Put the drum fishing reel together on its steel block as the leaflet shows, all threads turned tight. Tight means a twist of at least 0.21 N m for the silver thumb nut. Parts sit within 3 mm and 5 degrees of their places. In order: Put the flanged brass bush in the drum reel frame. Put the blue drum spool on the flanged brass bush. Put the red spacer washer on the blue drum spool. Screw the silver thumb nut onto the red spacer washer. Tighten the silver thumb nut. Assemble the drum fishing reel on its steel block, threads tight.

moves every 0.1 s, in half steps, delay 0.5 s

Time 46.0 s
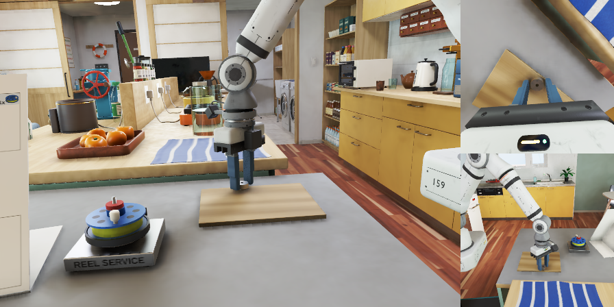C514 R502564418500600500567500574028e561434408

R480466474500498500500
R463462453500496500500
R452460435500492500500
R442460424500490500500
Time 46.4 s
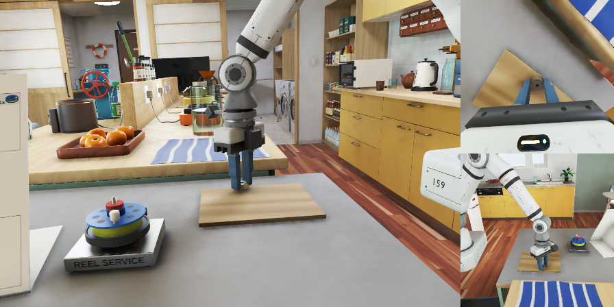C514 R502563418500600500567500574027e562433407

R437462419498488499500
R437464419498488499500
R438466417498488499500
R436468416499488502500
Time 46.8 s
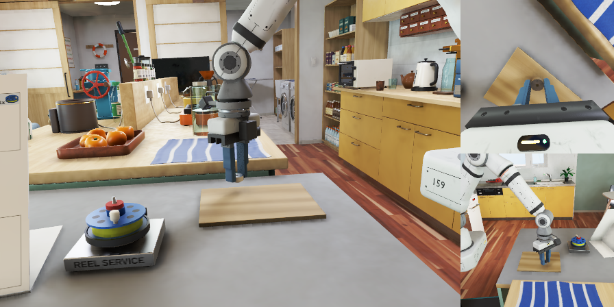C514 R497556411500600501566500575027e562432403

R436470416499488502500
R435470418500488500500
R436472416500488500500
R439476419498488499500
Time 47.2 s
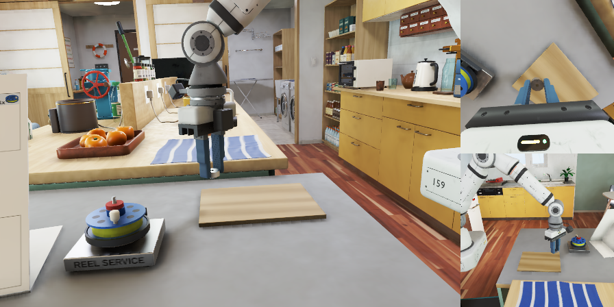C514 R484549396501600500559499580027e559436395

R445482427498490501500
R454488440499494502500
R462496450499496502500
R471500463
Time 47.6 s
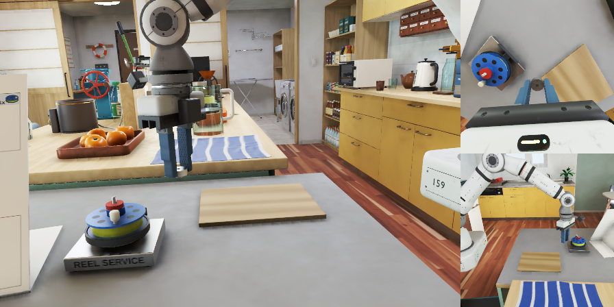C514 R471543379501600501552499585027e552443387

R481504478500498500500
R491504489
hold
hold
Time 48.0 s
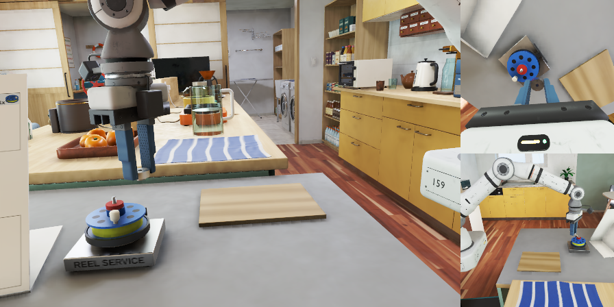C514 R461540365500600500547500588027e546452381

R502500501
hold
hold
hold
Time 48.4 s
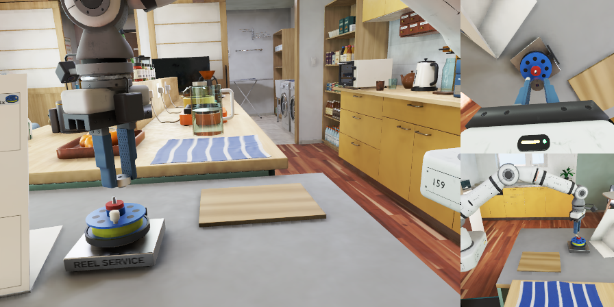C514 R457540361500600500546500589027e544455379

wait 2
R498500501
R495502503
R493504504
R493504504
R491504504
R491504504
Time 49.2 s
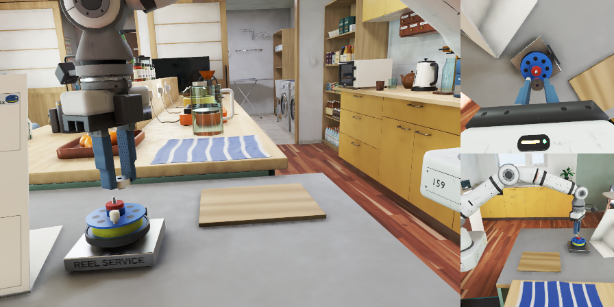C514 R457541361500600500546500589027e544455379

R491506504
R493506504
R493504502
R496506501
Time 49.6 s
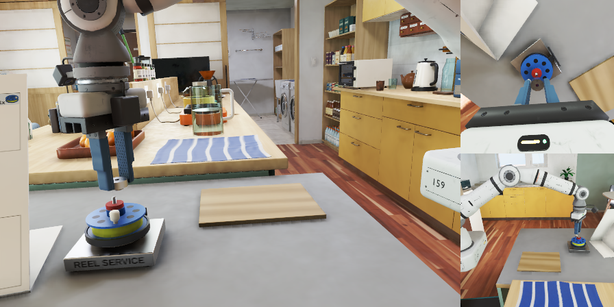C514 R456541361500600500546500589027e543457379

R500508500
R502510501
R502508501
R500508500
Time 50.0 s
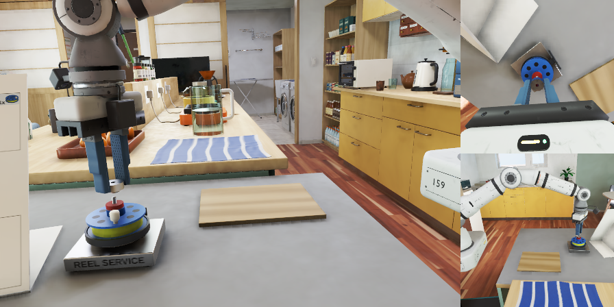C514 R454543362500600500546500589027e542459380

R500508500
R500506500
R500504500
R500502500
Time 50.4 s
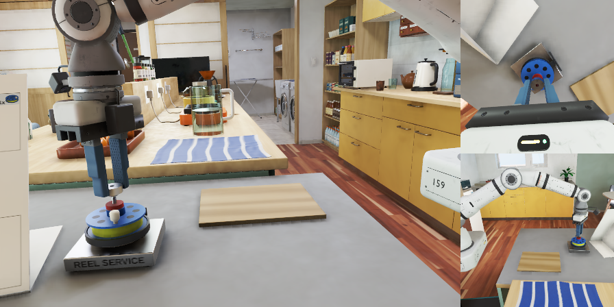C514 R454544362500600500546500589027e541460380

hold
hold
R500500500500546500500
R500500500500592500500
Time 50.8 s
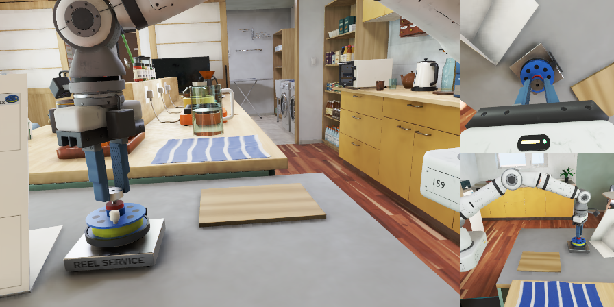C514 R454546362500600500546500589027e541460380

R500500500500618500500
R500500500500618500500
R500500500500620500500
R500500500500620500500
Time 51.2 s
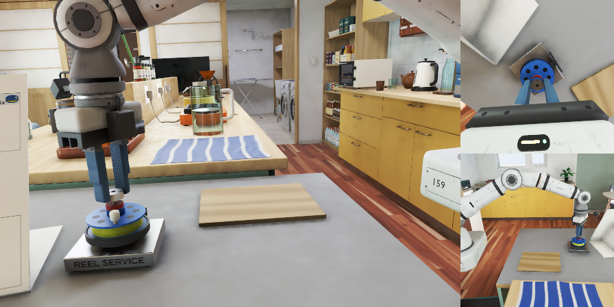C514 R454546362500600500554500584027e541460380

R498500499500620500500
R498500499500620500500
R498500499500620500500
R498500499499620502500
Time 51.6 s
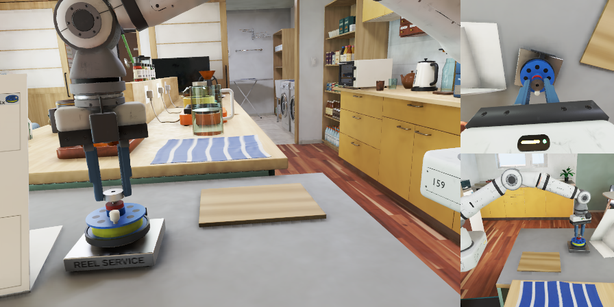C514 R454546363500600500598500518027e541460380

R498500499499620502500
R498500499500620500500
R498500499500620500500
R498500499500620500500
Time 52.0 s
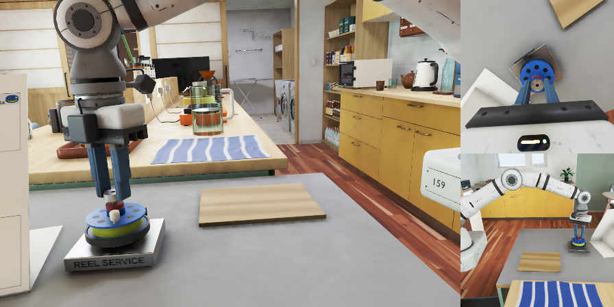C514 R454546363501600500580500440027e541461380

R498500499499620502500
R498500501499620502500
R498500501500620500500
R498500501500620500500
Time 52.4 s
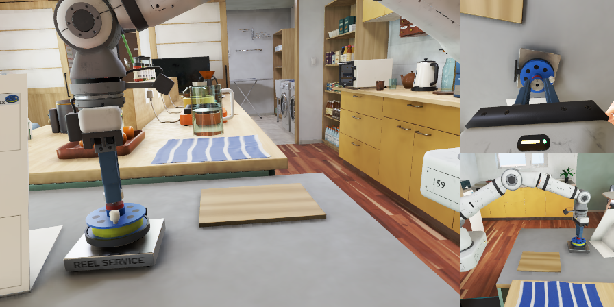C514 R454546362501600500510500400027e541461379

R498500501502620501500
R498500501502620501500
R498500501500620500500
R498500501499620502500
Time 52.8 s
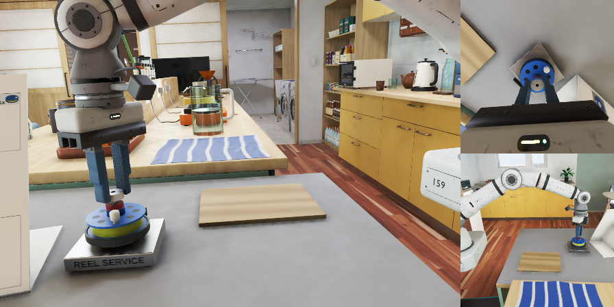C514 R454546362501600500433500425027e541460380

R499500502500620500500
R499500502500620500500
R499500502502620501500
R499500502502612501500
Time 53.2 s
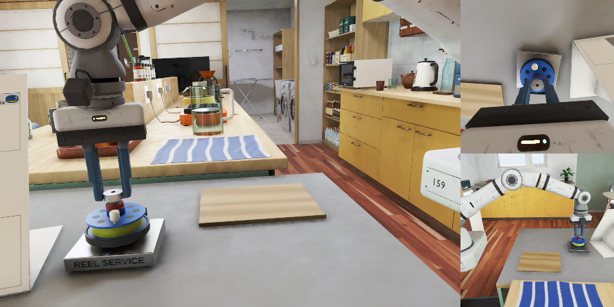C514 R454546362501600500400501498027e541461379

R499500502500574500500
hold
hold
hold
